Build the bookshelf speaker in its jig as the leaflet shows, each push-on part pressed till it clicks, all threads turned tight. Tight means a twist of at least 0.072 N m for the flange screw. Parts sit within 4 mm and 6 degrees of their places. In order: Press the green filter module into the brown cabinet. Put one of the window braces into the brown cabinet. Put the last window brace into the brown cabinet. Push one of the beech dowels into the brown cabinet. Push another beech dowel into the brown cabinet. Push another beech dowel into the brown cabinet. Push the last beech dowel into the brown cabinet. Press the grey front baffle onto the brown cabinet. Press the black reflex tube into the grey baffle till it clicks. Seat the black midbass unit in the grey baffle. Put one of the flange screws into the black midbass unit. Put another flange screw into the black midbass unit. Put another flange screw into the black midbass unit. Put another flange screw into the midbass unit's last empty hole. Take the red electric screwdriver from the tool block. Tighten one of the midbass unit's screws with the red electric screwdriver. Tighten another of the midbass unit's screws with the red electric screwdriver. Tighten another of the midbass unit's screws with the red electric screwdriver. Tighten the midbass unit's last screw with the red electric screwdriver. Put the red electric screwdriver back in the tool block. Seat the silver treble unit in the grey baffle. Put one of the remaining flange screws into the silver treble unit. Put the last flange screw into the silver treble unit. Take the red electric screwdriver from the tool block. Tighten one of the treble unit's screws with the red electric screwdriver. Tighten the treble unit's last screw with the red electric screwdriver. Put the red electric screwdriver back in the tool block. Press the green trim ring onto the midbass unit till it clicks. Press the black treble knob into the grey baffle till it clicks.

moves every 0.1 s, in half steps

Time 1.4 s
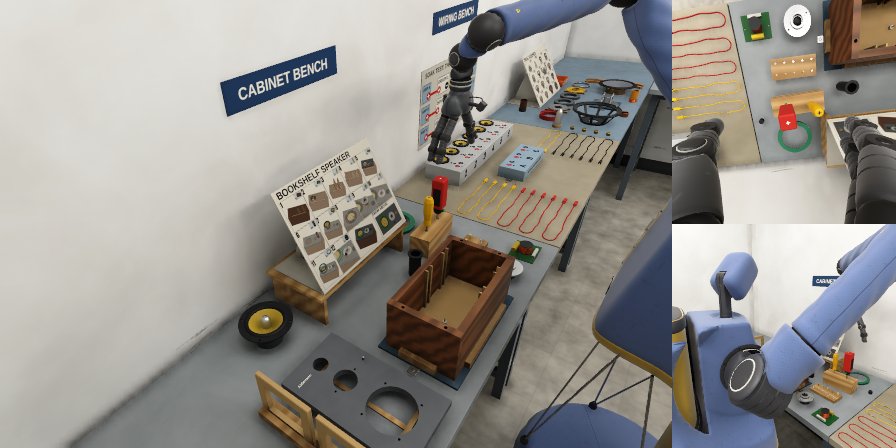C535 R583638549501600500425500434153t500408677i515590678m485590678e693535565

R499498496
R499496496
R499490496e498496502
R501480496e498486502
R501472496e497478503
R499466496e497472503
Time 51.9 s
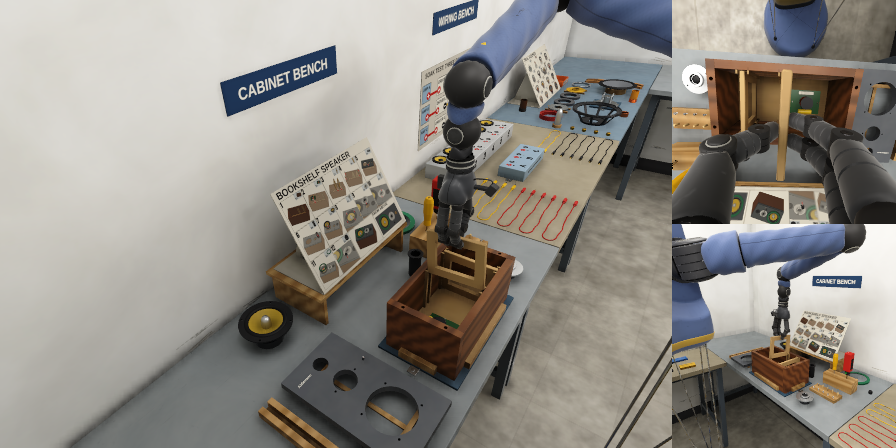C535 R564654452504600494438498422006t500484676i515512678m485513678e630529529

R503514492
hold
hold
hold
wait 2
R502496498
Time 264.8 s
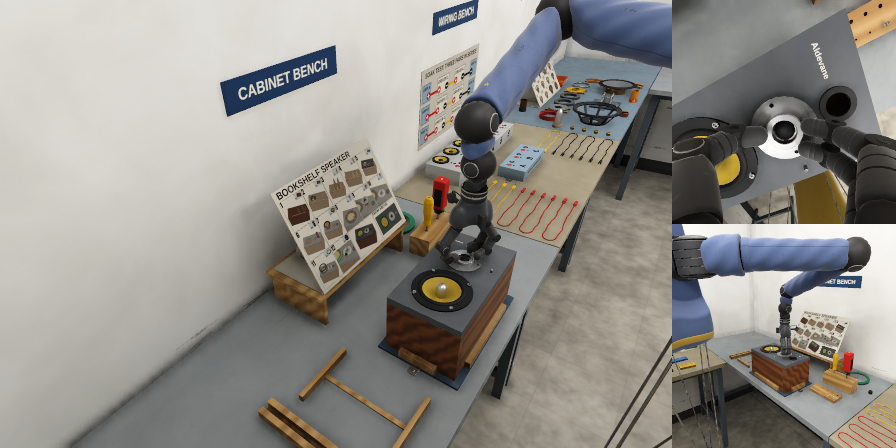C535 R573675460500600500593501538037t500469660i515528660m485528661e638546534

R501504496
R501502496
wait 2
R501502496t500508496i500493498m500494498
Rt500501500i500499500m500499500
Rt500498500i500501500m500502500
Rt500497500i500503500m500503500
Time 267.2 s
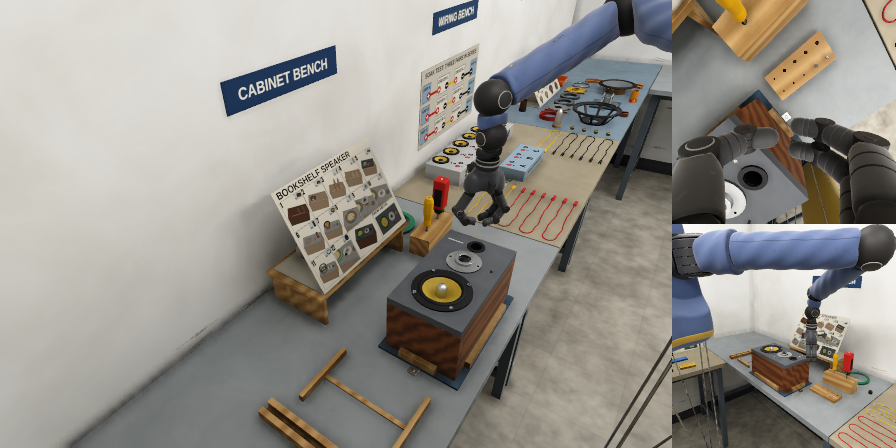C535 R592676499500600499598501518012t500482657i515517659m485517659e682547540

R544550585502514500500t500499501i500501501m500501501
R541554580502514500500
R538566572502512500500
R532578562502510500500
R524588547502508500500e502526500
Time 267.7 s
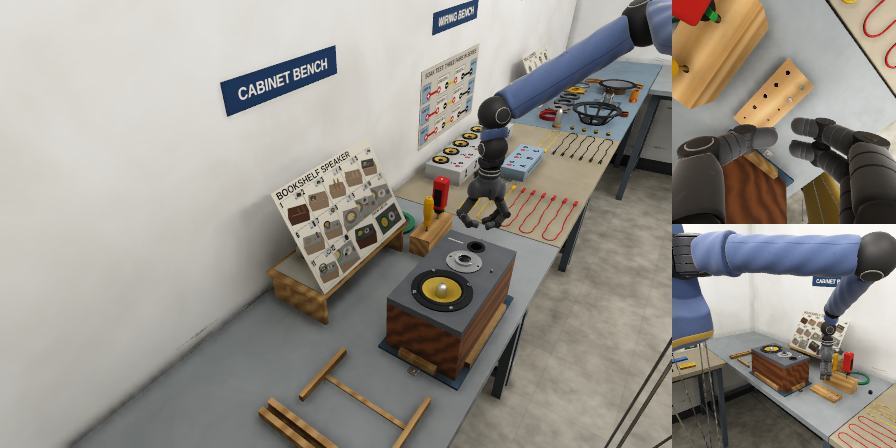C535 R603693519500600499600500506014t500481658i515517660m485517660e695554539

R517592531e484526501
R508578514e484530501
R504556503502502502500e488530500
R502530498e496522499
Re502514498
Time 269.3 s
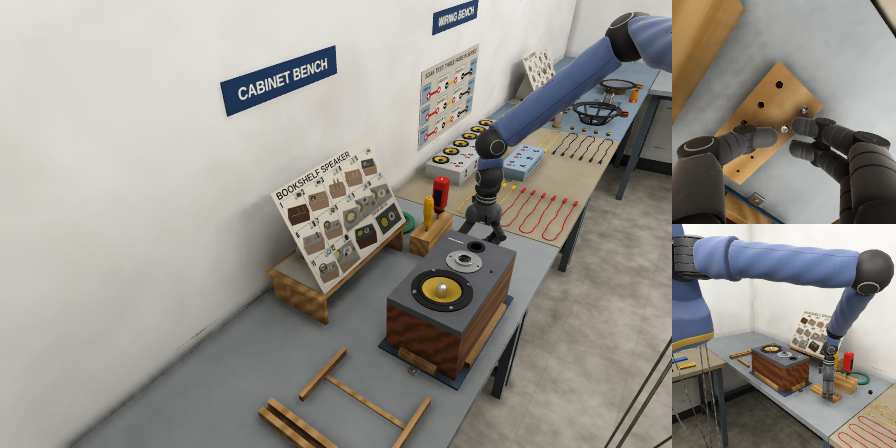C535 R605718524500600500600500503014t500481658i515517660m485517660e689563540

hold
hold
Rt500504500i500496500m500496500
Rt500505500i500495500m500495500
Rt500505500i500495500m500495500
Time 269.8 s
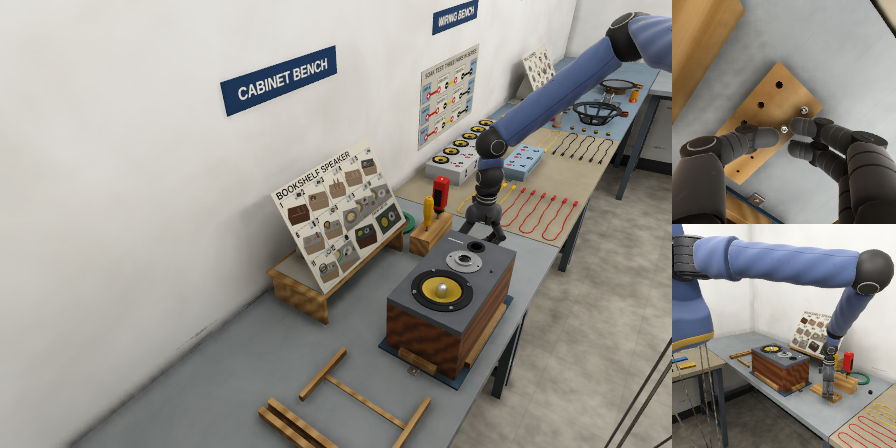C535 R605718524500600500600500503010t500483658i515516660m485516660e689563539

Rt500504500i500495500m500495500
Rt500503500i500495500m500495500
Rt500503500i500495500m500495500
Rt500499500i500500499m500500499
Rt500501499i500499499m500500499
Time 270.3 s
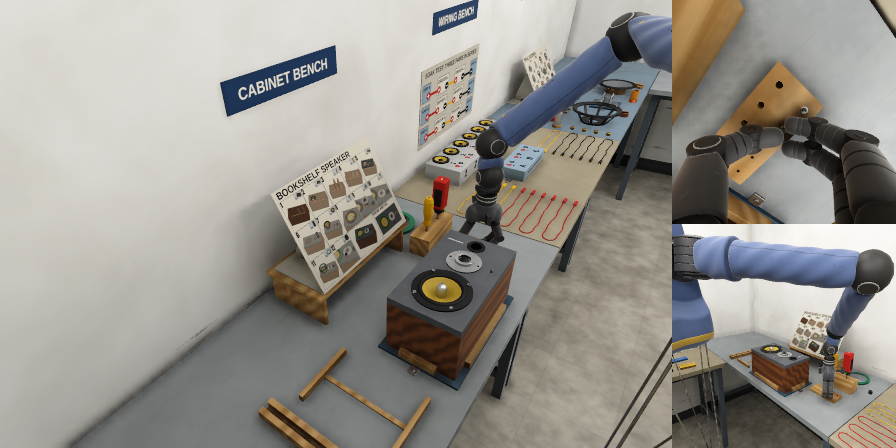C535 R605718524500600500600500503000t500488659i515510661m485508660e689563540

Rt500502498i500498498m500500499
Rm500498499
hold
Rm500499500
hold
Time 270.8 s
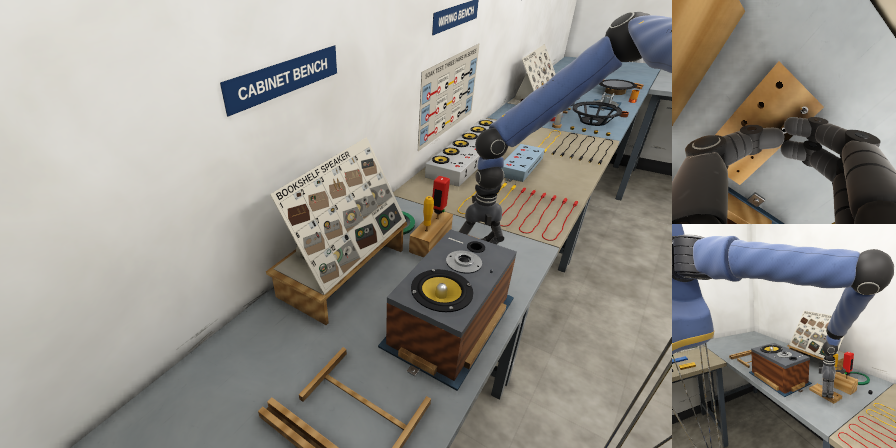C535 R605718524500600500600500503000t500489657i515509659m485507659e689563539

R503494496
R503484496
R500470498i500498500
R499450496500502500500
R495430491500508500500t500502500
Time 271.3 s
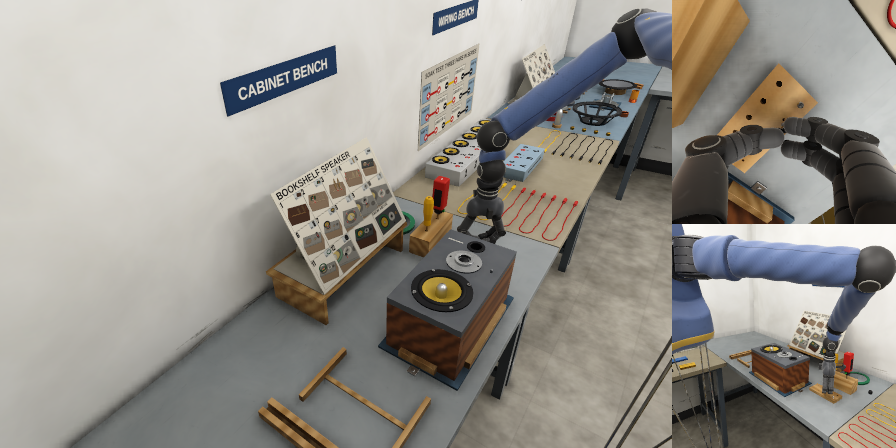C535 R605710524500600500600500502000t500489658i515509660m485507659e692562539

R489414482500522500500m500499500
R483406471500538500500i500498499e510474500
R472410461500552500500i500497499
R467422454498560498500t500502499m500499500
R468436450498564498500
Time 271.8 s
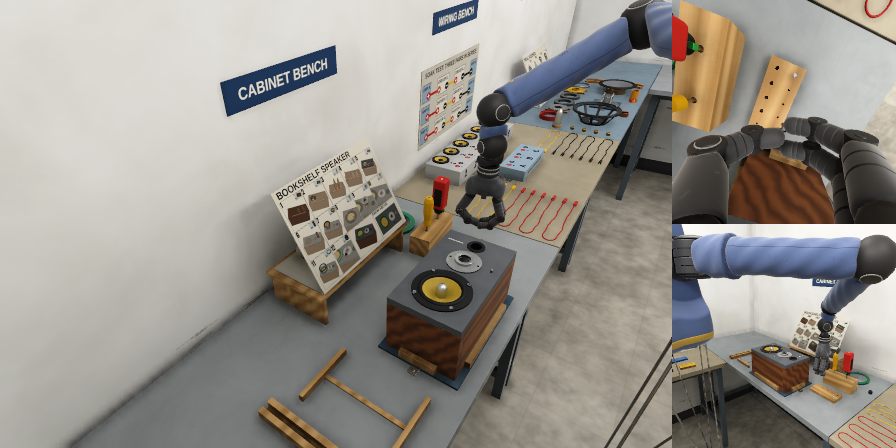C535 R599688515499600500592501461000t500489658i515509660m485506659e694556539

R466444450498566500500
R468454450498568500500e463488504
R468460450498566498500
R466462450500566498500
R468466450500566500500
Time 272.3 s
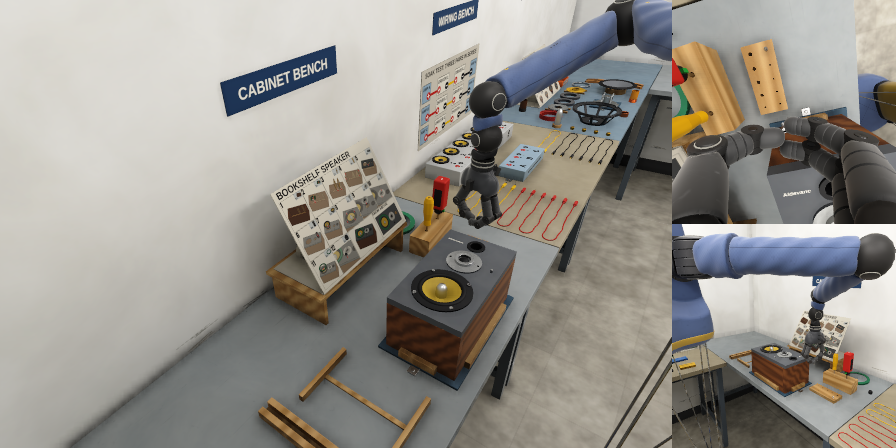C535 R590677503500600501552501415000t500489658i515509661m485506659e684553540

R468470450498566500500
R470472450498566500500
R468472450500566500500
R468474450500566500500
R466474450498566500500
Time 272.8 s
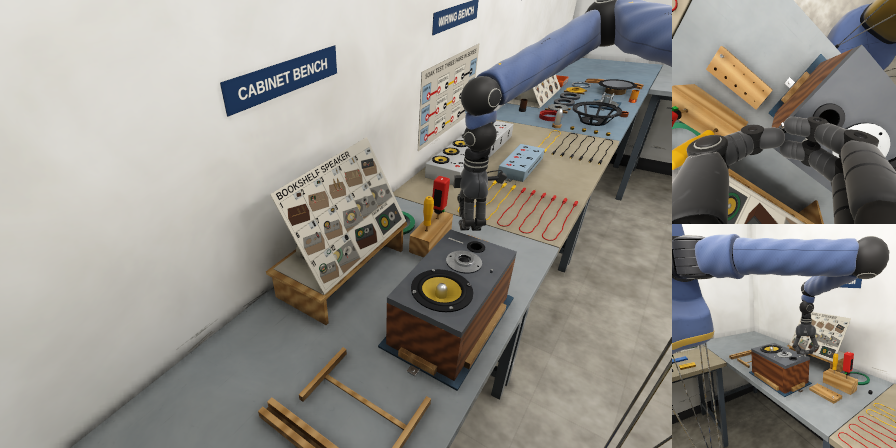C535 R581671490500600500494500400000t500489658i515509661m485506659e672552540

R468474450498566500500
R468472450500566500500
R470474450500566500500
R468476450498566500500
R468480450498566500500
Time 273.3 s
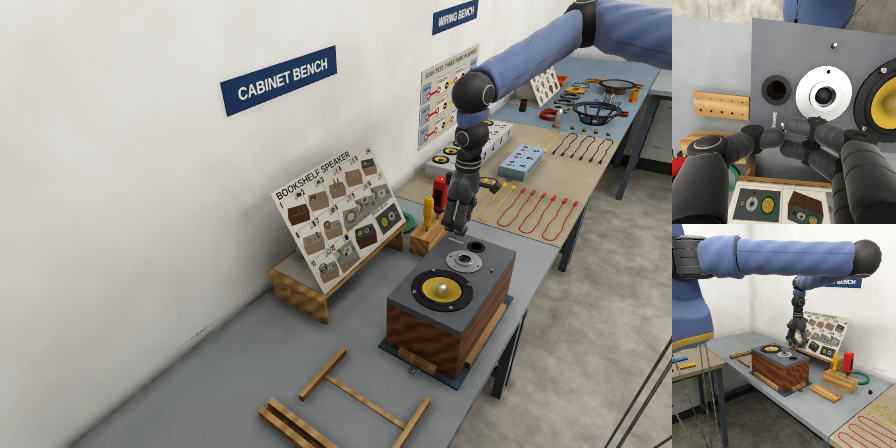C535 R574665479500600500442500419000t500489658i515509661m485506659e657552539

R468486450500564500500
R472496453500562500500
R475512459500552500500
R481528468500540502500
R491540482500524502500
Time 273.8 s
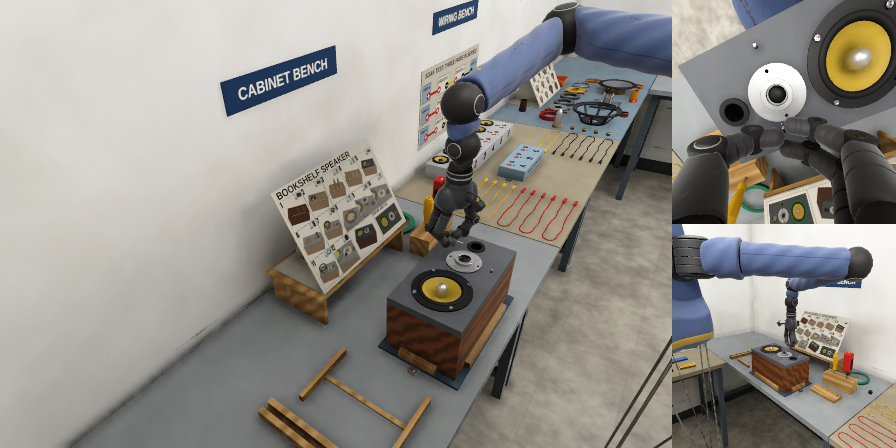C535 R566668468500600500409500459000t500489658i515509661m485506659e644555536

R497542491498510500500
R501524496
hold
R501496496502500502500
hold
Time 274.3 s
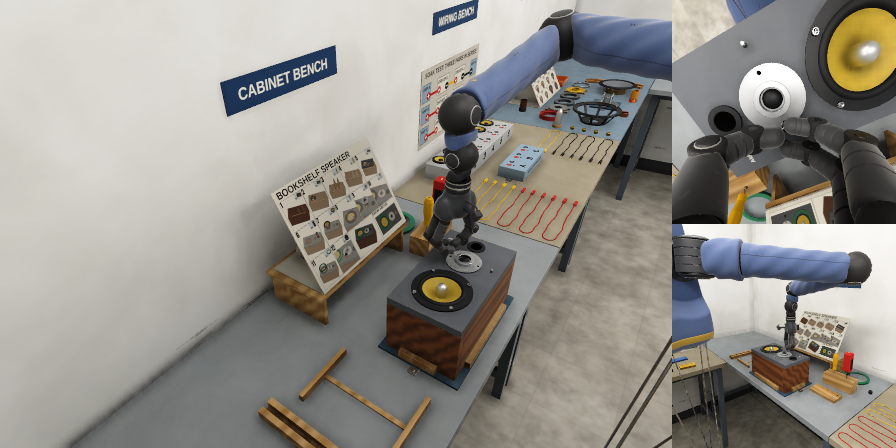C535 R566673467500600500408500462000t500489658i515509661m485506659e642559536

R501498496
hold
hold
hold
R500498498
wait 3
R501500496e502498500
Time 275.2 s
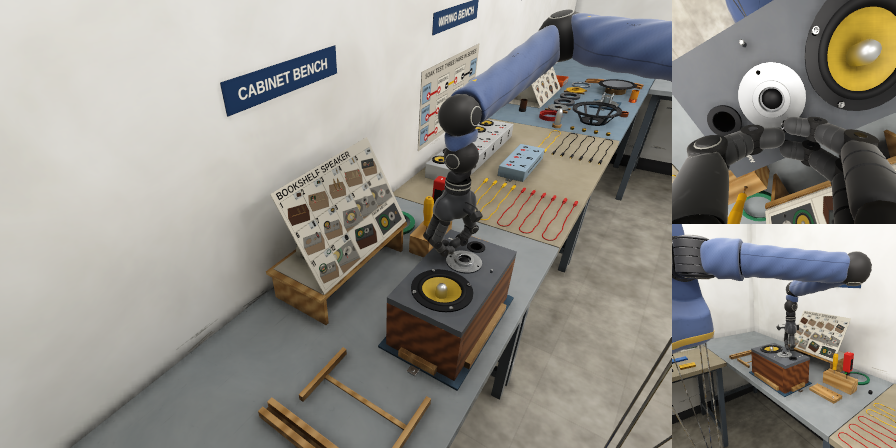C535 R565673467500600500408500462000t500489658i515509661m485506659e643559536

R499504496e498492500
R499506496e496486499
R501508496e496484499
hold
hold
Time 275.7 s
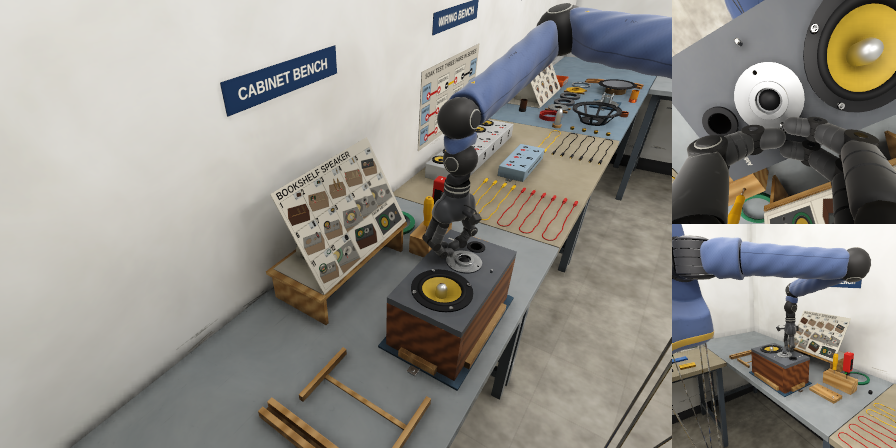C535 R565675467500600500408500462000t500490657i515509660m485506659e640556535

hold
R502494498e502492500
R502490498e500484500
R503490496
hold
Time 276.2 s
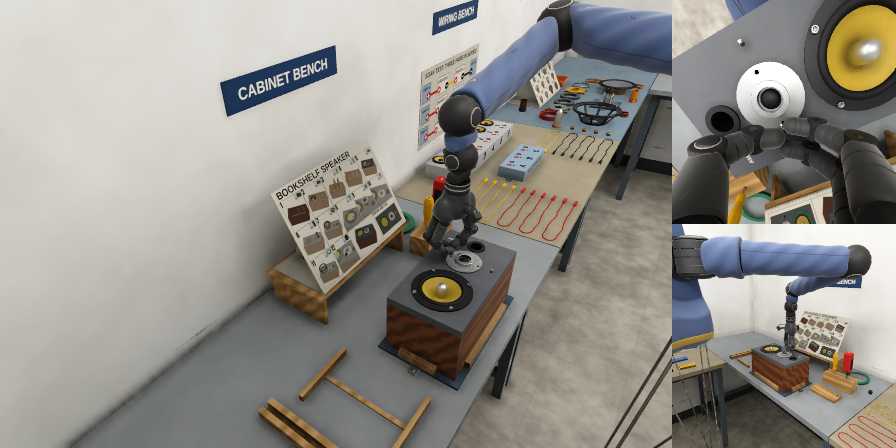C535 R565674467500600500408500462000t500490658i515509660m485506659e640553535

hold
hold
R500496498495500505500
R502498498488500512500
R506498501482500519500
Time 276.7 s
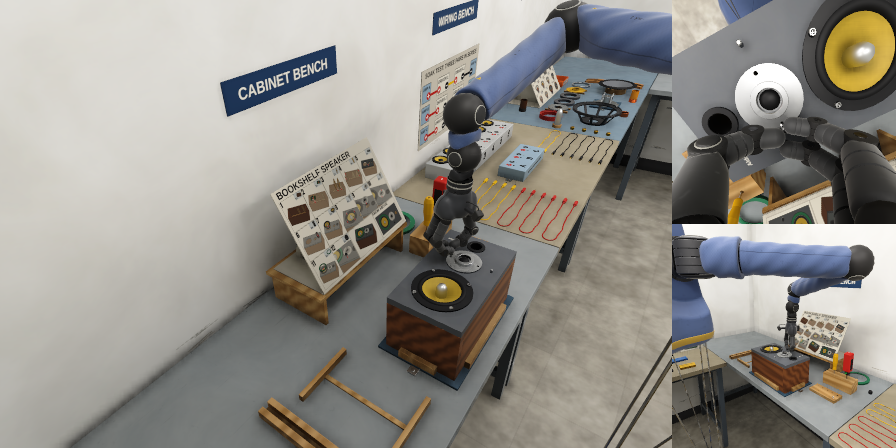C535 R565674467496600496408495462000t500490658i515509660m485506659e646554537

R508498501482500523500
R508498501482500521500
R504498501487500516500
R500496500492500509500
hold
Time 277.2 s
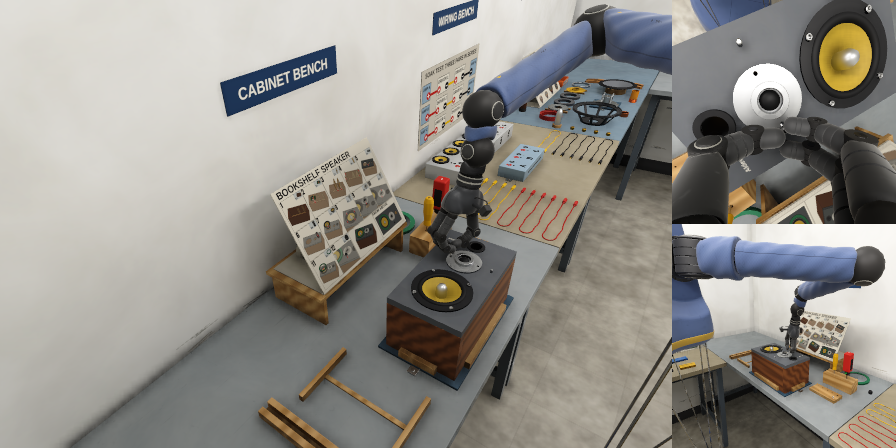C535 R566674467481597483410476463000t500490658i515509660m485506659e666558540

R499498496
hold
hold
R503498496
R501502496
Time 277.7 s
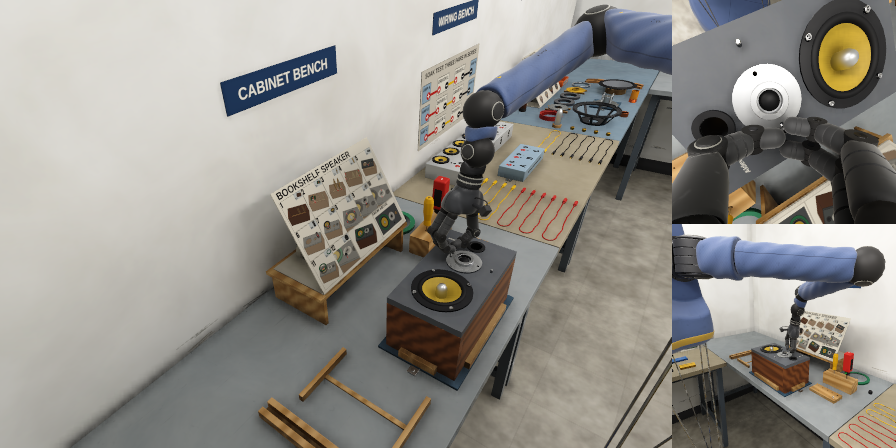C535 R566674467481597483410476464000t500490658i515509660m485506659e667558540

R501506496
R501508496
hold
R500500498
hold
Ri500496498
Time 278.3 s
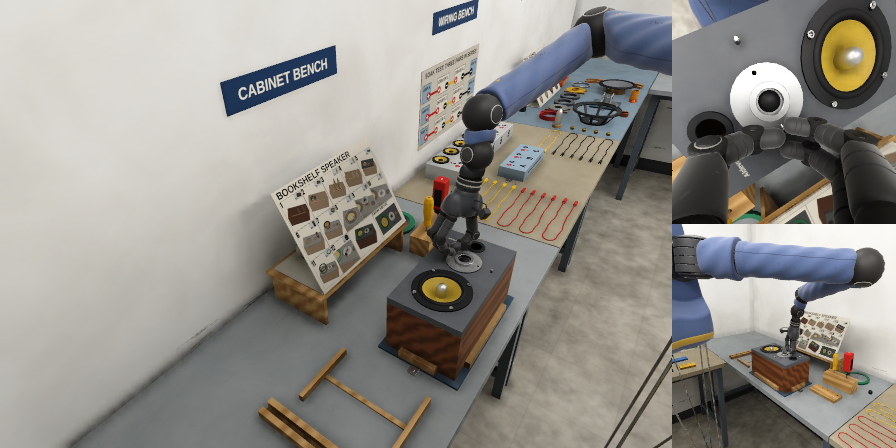C535 R566676467481597483410476464000t500490658i515509660m485506659e666559540

hold
R501500496
hold
R503502496
R504502499
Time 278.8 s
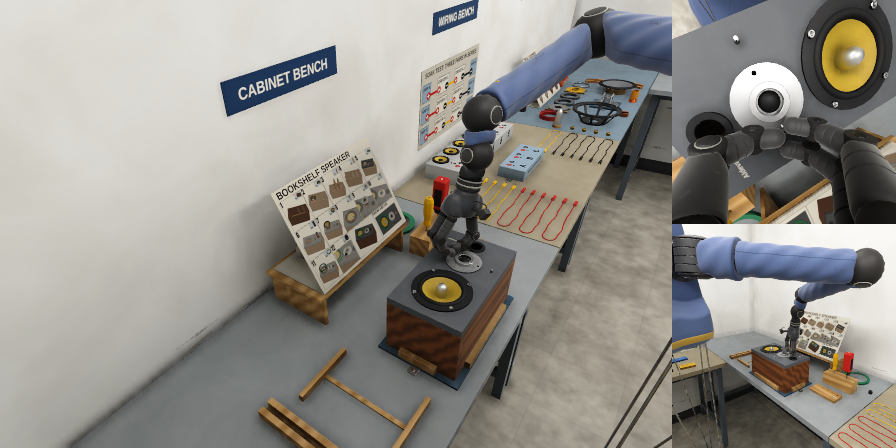C535 R566676467481597483410476464000t500490658i515509660m485506659e666560540

hold
hold
hold
Rt500501500i500498499
Rt500500501i500501500
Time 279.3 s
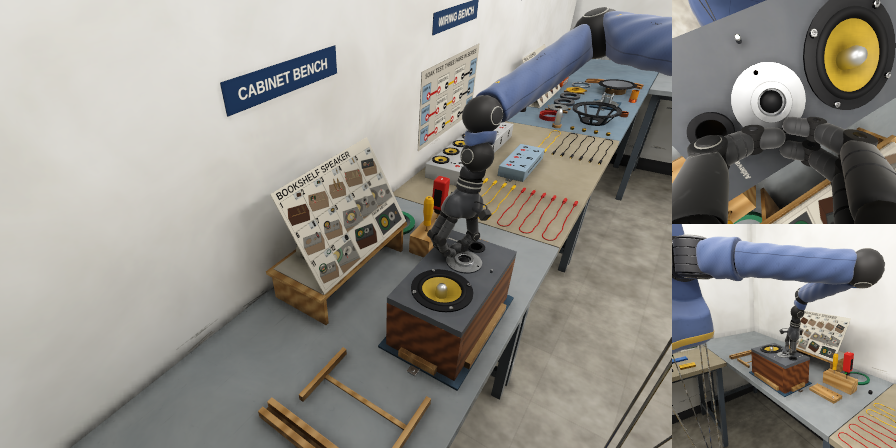C535 R566677467481597483410476464000t500490658i515508660m485506659e667560540

Rt500498500i500502500m500502500
Rt500497500i500503500m500503500
Rt500495500i500504500m500505500
Rt500493500i500508500m500509501
Ri500508500m500508501
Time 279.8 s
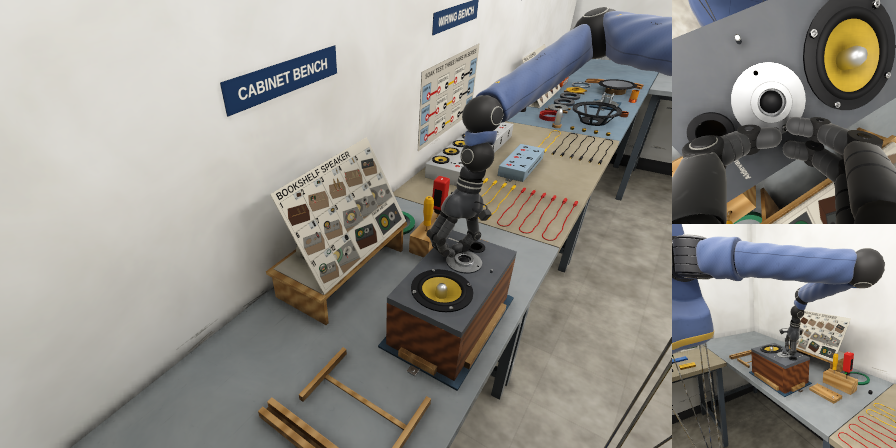C535 R566677467481597483410476464006t500484658i515513660m485511659e667560540

Ri500505500m500506501
hold
Ri500500499
hold
Ri500499500
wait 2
R502472498e512486502
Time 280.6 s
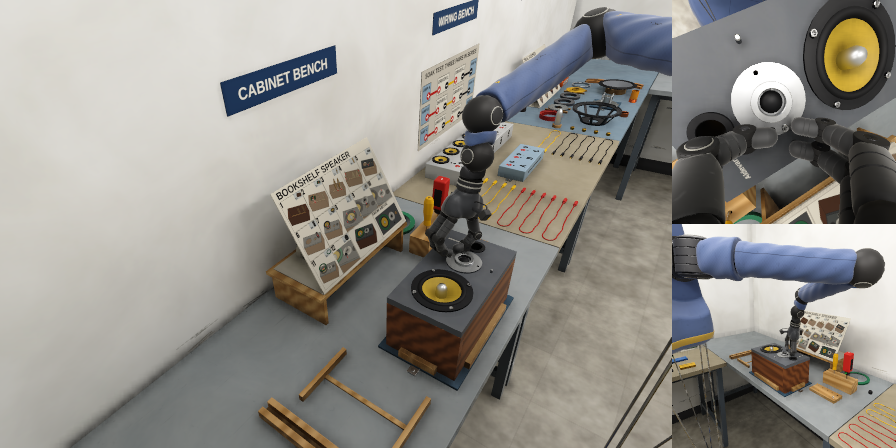C535 R566676467481597483410476464014t500481658i515517660m485517660e667560540

R506448503e516474501
R515446519502500498500
R528462535503500496500
R542486562505502495500
R553508580507500493500
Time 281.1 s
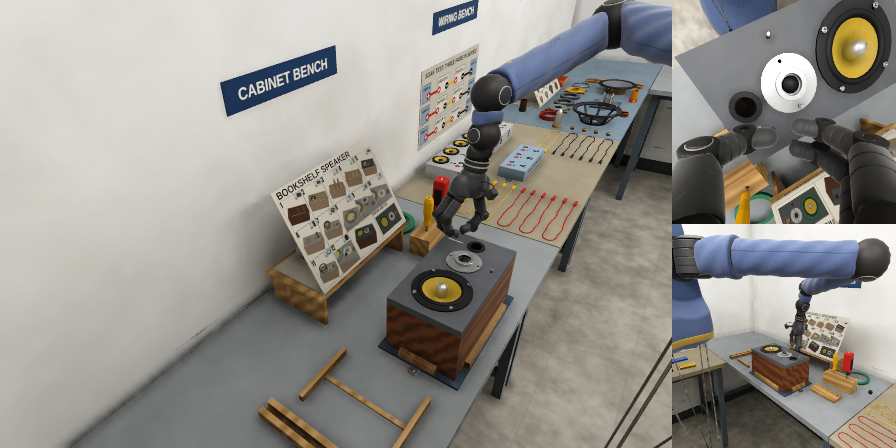C535 R573668478483598486409479464014t500481658i515517660m485517660e676555540

R558526587508500491500e567502499
R558534587508500491500e559500498
R558536585508500491500e560506496
R558536585508500491500e556508495
R558538585508500491500e552508495
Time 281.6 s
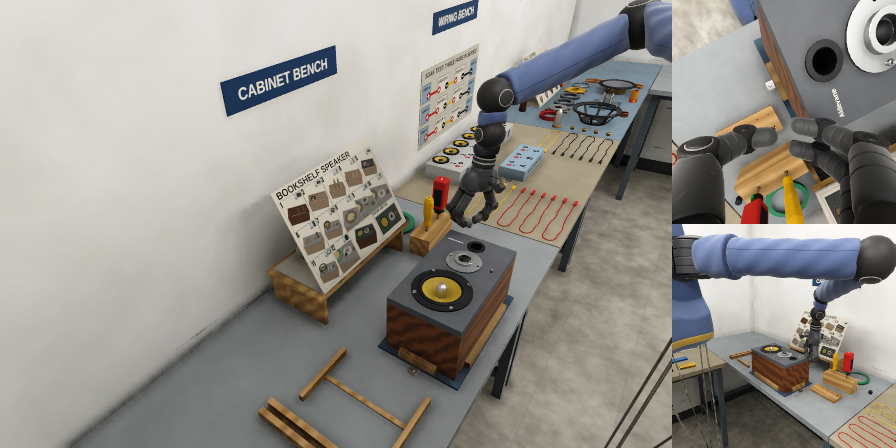C535 R587676500490599490408487462014t500481658i515517660m485517660e693556539

R556540585509500493500e546510494
R557544583509500493500e538508494
R555548582507502493500
R552556578507502493500
R549564571507500493500
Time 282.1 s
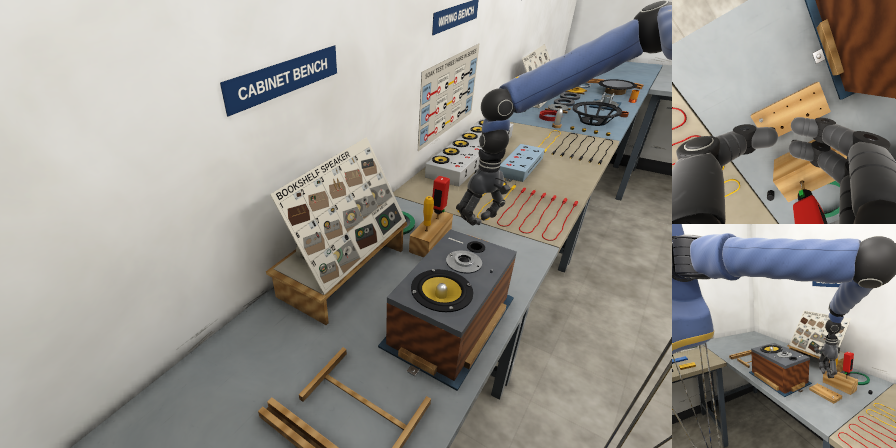C535 R602690523496600496408495462014t500481658i515517660m485517660e702558538

R543576558507500493500
R533584546507500495500
R518578525e479520503
R509560510e479514503
R502532498
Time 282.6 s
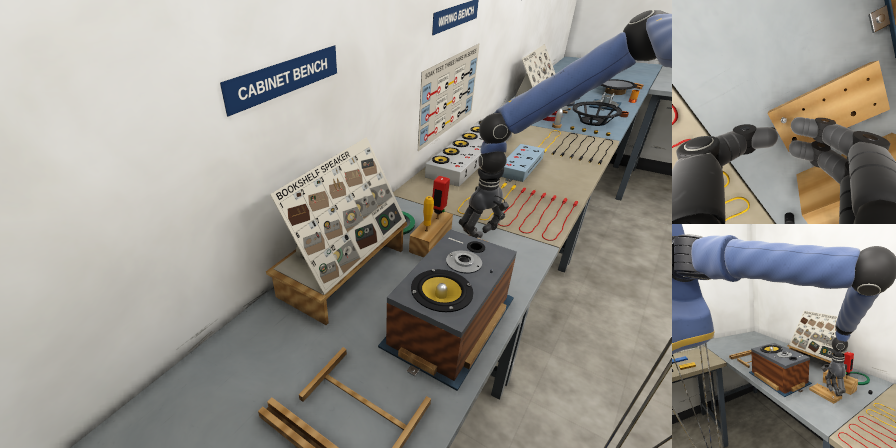C535 R609712534500600499408500462014t500481658i515517660m485517660e699563538

hold
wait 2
R500496498
hold
hold
R498496498
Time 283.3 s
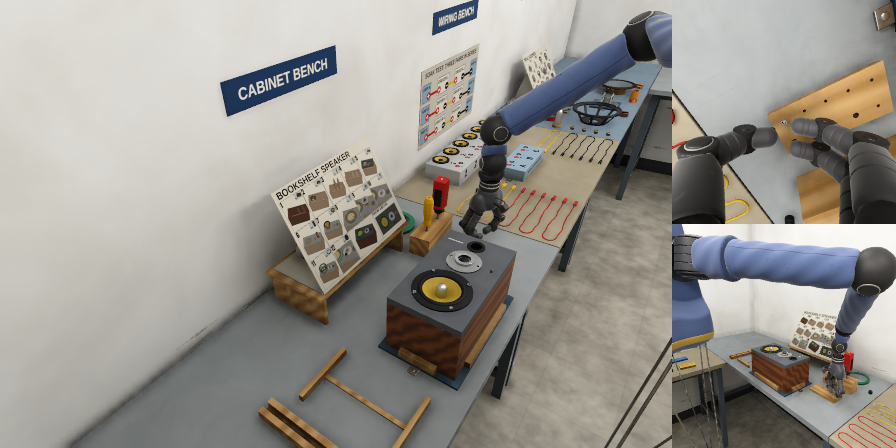C535 R609712534500600500408500462014t500481658i515517660m485517660e699563538

hold
hold
hold
R502508498
R502522500
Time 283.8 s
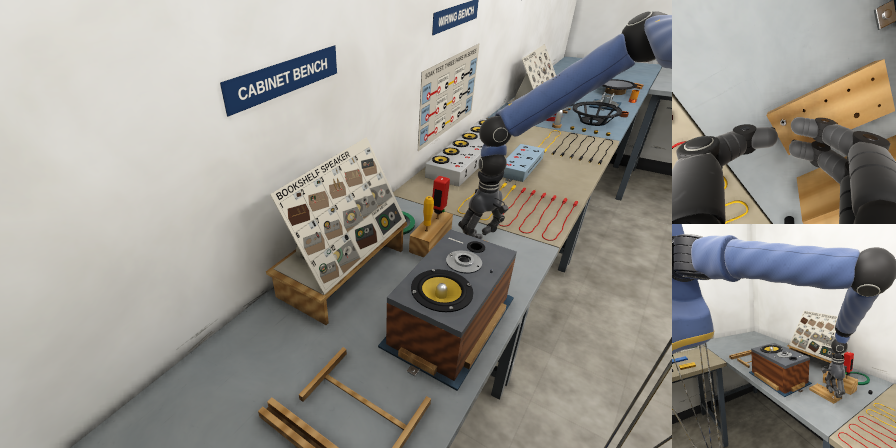C535 R609713534500600500408500462014t500481658i515517660m485517660e698564538

R500526498
R500524498
R500512498
hold
hold
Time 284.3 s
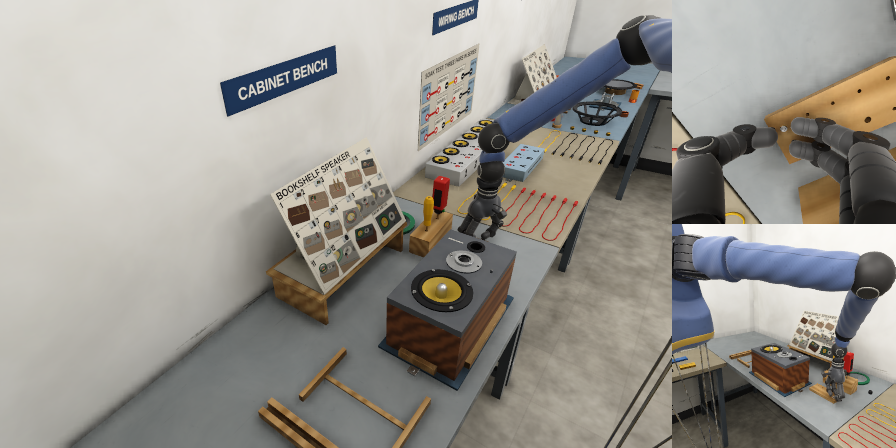C535 R609718534500600500408500462014t500481658i515517660m485517660e696566539

hold
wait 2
R503498496t500504501i500496500m500496500
Rt500505501i500495500m500495500
Ri500495500m500495500
Rt500504500i500495500m500495500
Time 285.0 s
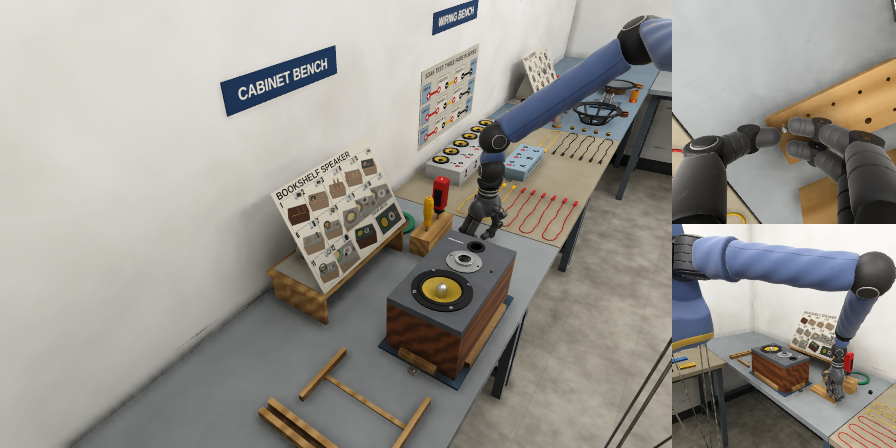C535 R609718534500600500408500462006t500485659i515514660m485514660e696566539

Rt500504500i500495500m500495500
Rt500504500i500495500m500495500
Rt500500499i500499499m500500499
Rt500501498i500498498m500500499
Rt500503497i500497497m500499498
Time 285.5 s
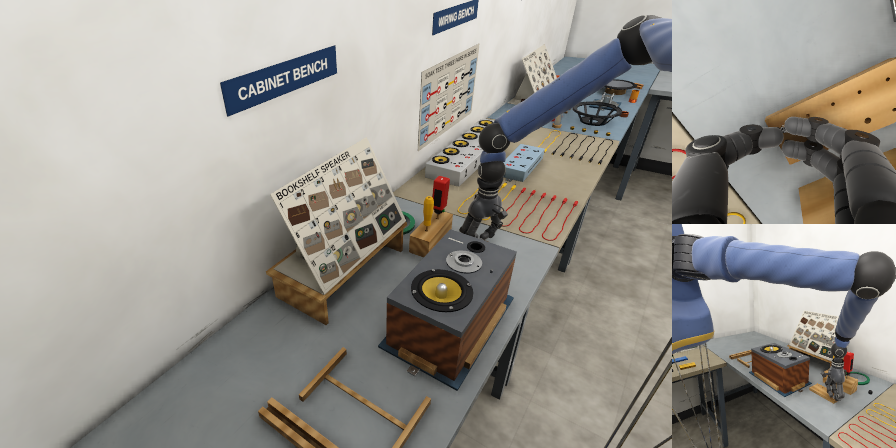C535 R609718534500600500408500462000t500488659i515510661m485509660e696566539

hold
Rt500504498i500496498m500497499
Rt500502499i500497499m500499500
Rt500501500
hold
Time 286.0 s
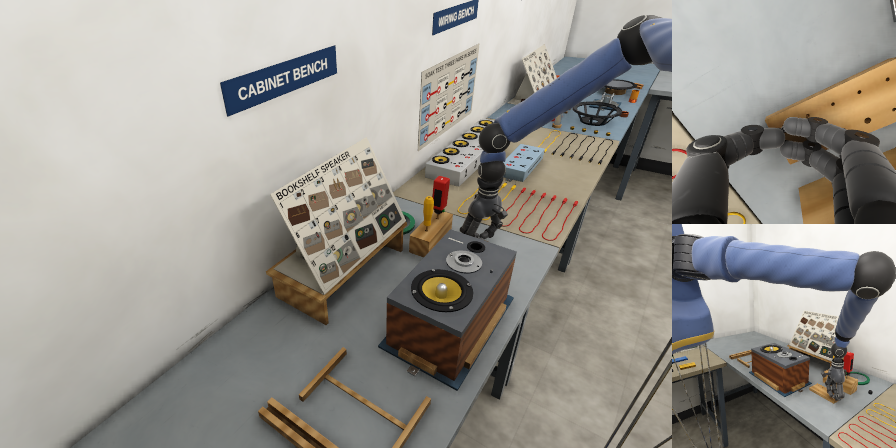C535 R609718534500600500408500462000t500489657i515509659m485507658e696566539

hold
R500484498
R501468496
R501442492500494500500
R503424484500486500500
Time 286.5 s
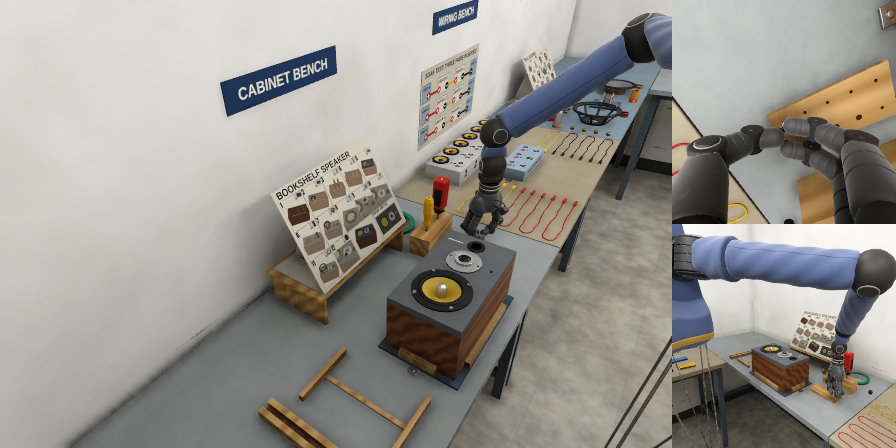C535 R609712534500600500408500460000t500489658i515509659m485507658e699564538

R502412466500466500500e529474497
R501412447500448498500e523476498
R499424437500436498500e510478500
R499442433500430498500
R497454435500430498500
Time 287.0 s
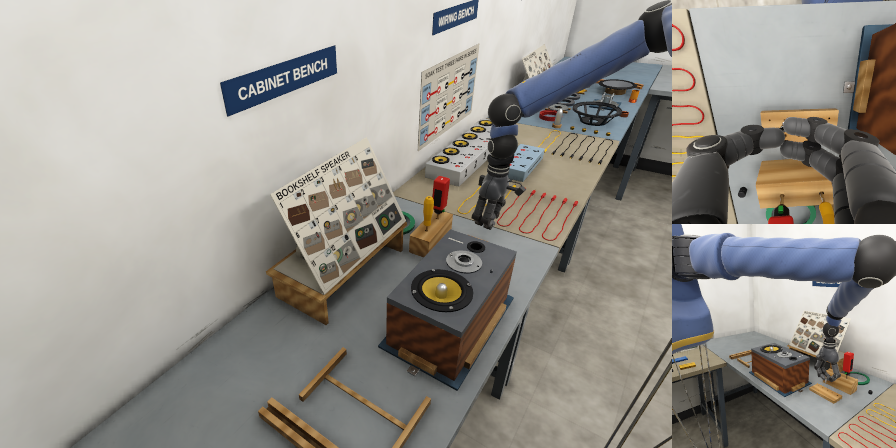C535 R609692521499600500436500423000t500489658i515509659m485507658e705558538

R495460432500430498500
R491464432500430498500
R491468434500430498500
R489470433500430498500e473492505
R487472433498430500500e473488505
